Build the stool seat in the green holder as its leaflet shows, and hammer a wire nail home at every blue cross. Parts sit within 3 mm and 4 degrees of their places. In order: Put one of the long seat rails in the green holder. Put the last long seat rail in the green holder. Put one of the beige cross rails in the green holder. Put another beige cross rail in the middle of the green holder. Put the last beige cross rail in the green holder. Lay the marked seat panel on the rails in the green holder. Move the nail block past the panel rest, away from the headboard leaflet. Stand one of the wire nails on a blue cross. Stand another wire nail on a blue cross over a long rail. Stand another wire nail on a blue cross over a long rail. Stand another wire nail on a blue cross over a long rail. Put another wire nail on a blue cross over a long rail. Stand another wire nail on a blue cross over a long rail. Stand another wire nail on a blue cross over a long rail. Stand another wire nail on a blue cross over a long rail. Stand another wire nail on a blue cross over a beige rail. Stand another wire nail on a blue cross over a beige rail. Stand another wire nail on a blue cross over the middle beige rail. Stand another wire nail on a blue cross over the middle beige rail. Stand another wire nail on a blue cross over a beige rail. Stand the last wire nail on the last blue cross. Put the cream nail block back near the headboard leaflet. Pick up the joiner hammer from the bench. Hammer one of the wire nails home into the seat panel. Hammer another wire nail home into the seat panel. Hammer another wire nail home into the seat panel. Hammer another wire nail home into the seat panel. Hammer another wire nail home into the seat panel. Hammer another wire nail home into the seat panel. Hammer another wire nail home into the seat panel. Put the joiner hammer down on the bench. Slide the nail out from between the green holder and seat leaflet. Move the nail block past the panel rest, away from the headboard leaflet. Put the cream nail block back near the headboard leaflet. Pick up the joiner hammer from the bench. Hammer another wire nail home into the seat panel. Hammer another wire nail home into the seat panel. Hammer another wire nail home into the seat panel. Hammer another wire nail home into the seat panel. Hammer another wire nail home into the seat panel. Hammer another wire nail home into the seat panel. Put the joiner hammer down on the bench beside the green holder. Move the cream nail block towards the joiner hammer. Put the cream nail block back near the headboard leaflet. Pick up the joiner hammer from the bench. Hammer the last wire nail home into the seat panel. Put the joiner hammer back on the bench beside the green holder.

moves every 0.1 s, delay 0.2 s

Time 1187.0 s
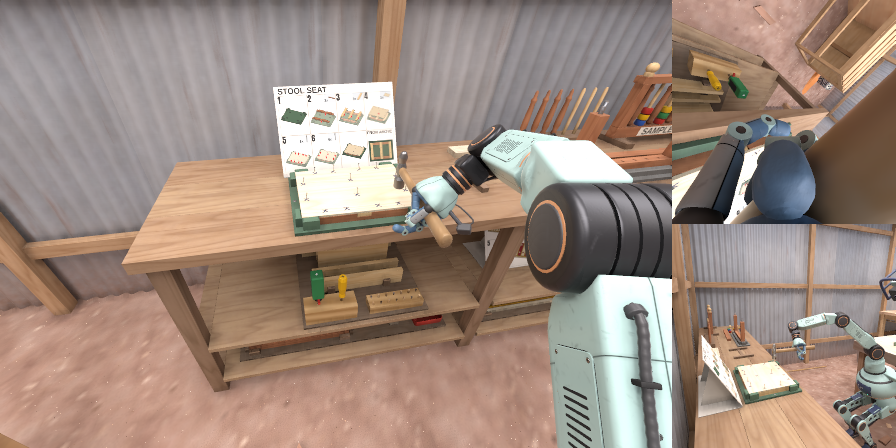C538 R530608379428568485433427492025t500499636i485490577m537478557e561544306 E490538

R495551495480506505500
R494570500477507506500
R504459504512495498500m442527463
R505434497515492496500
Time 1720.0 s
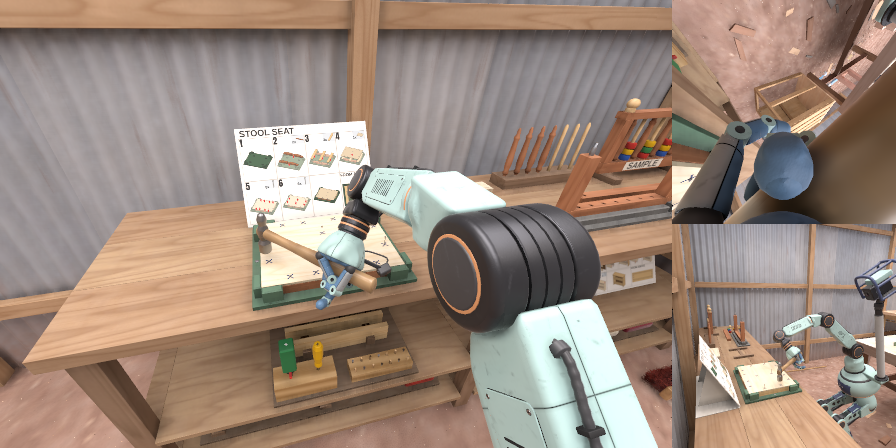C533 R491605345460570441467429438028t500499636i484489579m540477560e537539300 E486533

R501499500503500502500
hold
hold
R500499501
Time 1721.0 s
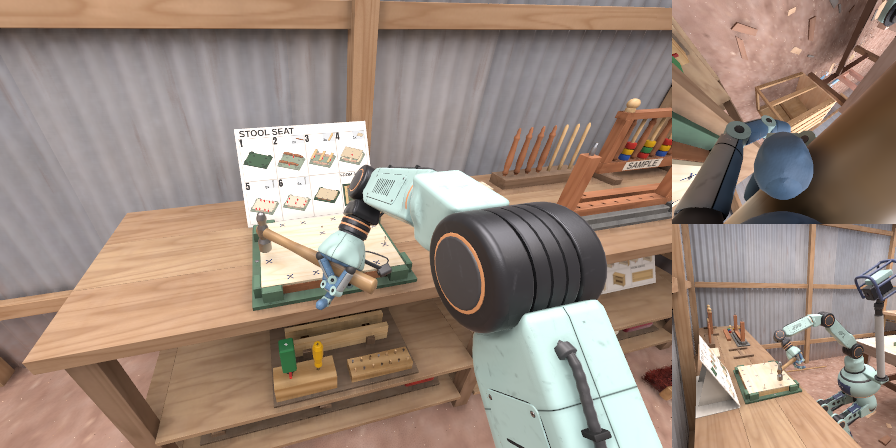C533 R491604345459571442469430436027t500499636i485489579m540477560e537539299 E486533

R501567489484504487500
R500587491479506484500t500501499
R499485504505499504500t500501499
R502421507518495512500t500499501
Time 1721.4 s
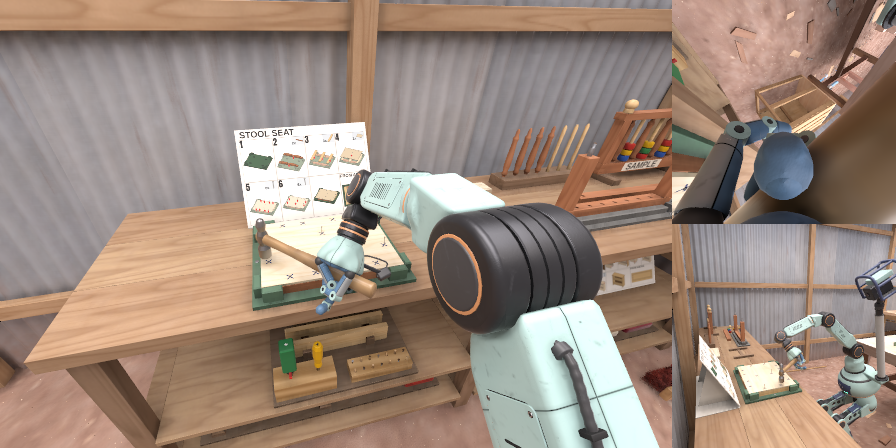C533 R490612343462569438465428440027t500500635i484490578m540477563e536539300 E486533

R500491499498500498500
R501586489476506481500
R499534499490502493500
R501422510519496514500
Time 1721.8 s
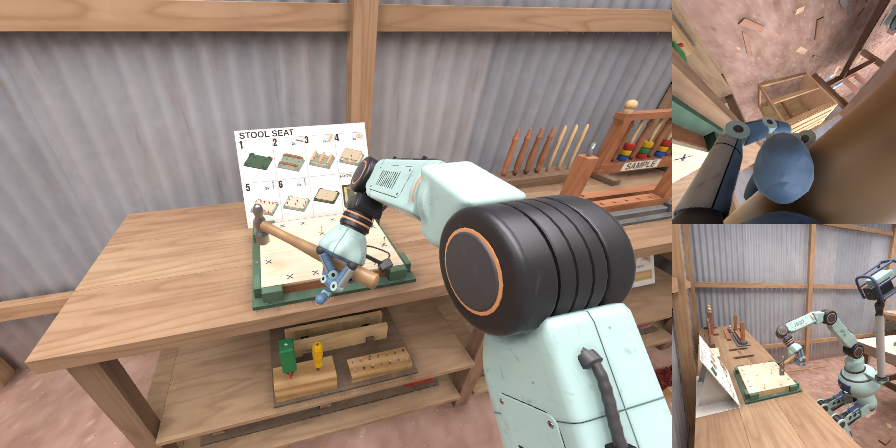C533 R491608344461571442467430436027t500500636i484489579m540477559e537535297 E486533

R499452502507497505500
R501562490481504484500
R499570494480504485500
R499460507509497508500
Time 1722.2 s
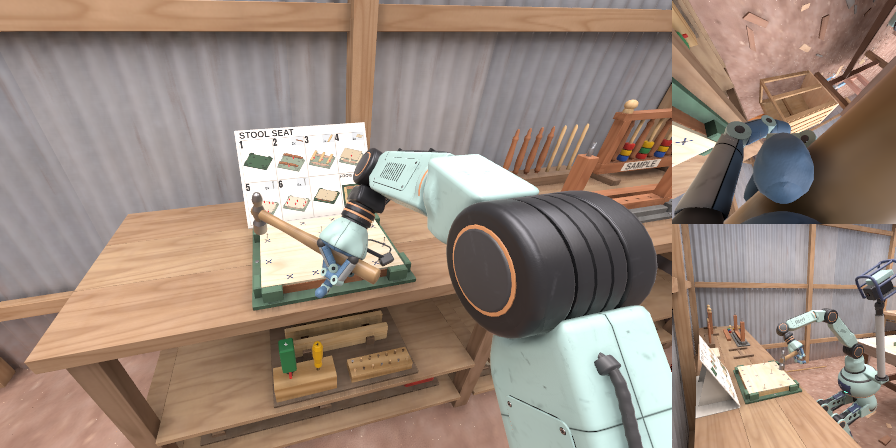C532 R490602345458573446471433432027t500500636i485489579m540477560e538533296 E486533

R501427505515495510500
R501514496493501494500
R500590490474506481500
R498534501490502494500
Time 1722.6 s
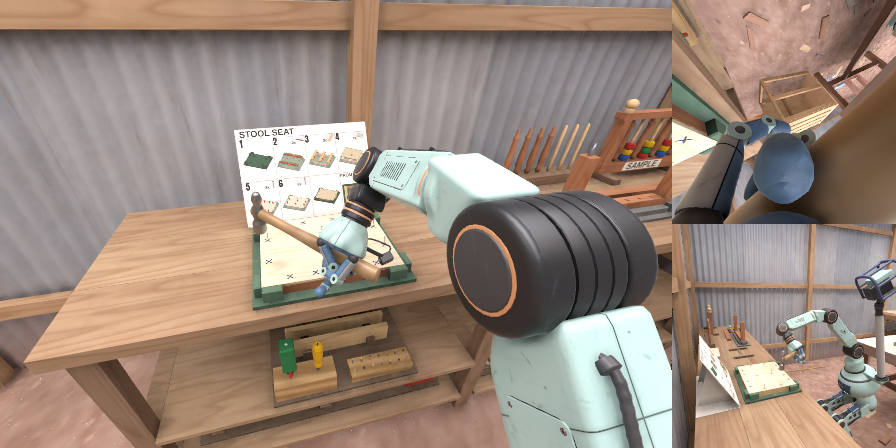C533 R490597346457574448474435429027t500500636i484489578m540477560e538533296 E486533

R501457507509498506500
R499459506504498503500
R500486503
R500504500497501498500t500500501
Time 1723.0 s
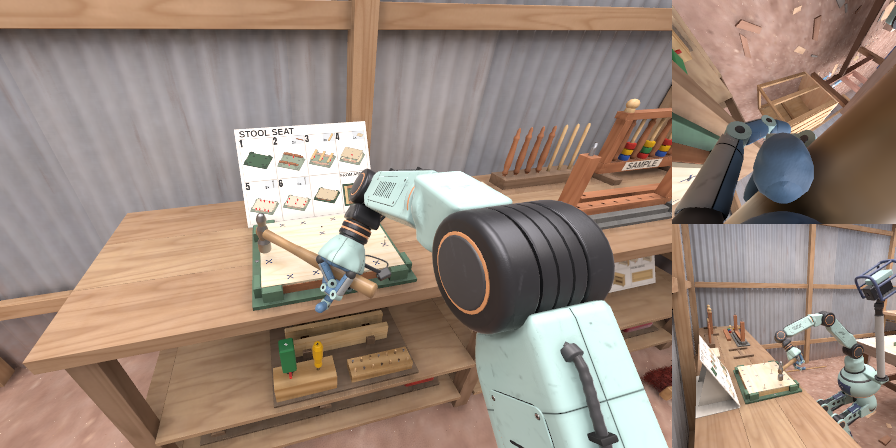C533 R490604345458572445471432433027t500500636i485489578m539477560e537538299 E486533

R500504499
R501501500500500500500
R501499500
hold
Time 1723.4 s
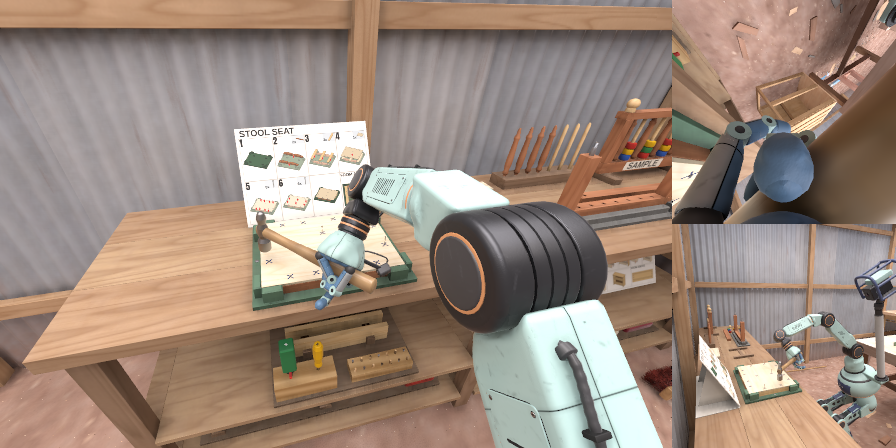C533 R490605345460571442468430436027t500500637i485489579m539477560e537538299 E486533

hold
Rt500500499
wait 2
R493497502502503502500t500501499
R486496505502507502500t500501500
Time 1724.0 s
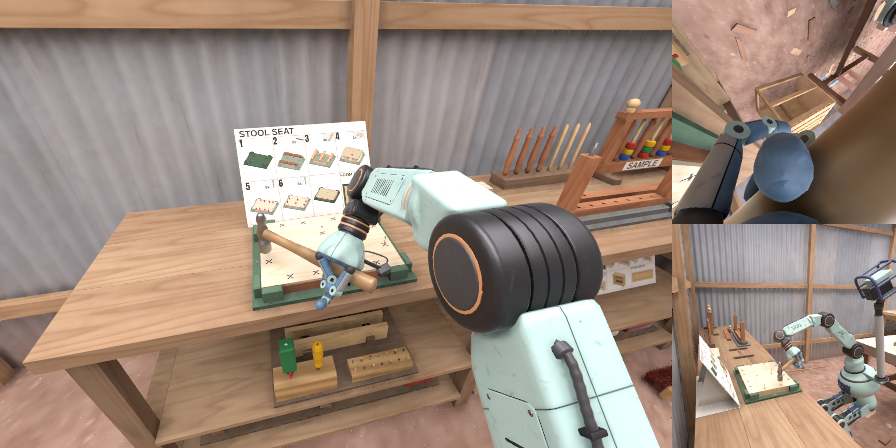C533 R491605345460571442468429437027t500500636i485489579m539477560e537539300 E486533

R479495507502511501500t500500501
R473495508501515501500t500499501
R469494509501517502500t500499500
R468494510501517502500
